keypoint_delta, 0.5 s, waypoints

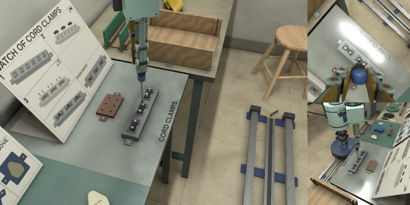R -41 509 668, 0 100 0, 30 0 -95, 32. Camera 726, 0 71 70, 100 0 0

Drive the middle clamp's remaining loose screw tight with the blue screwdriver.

R503499497498501459503501540
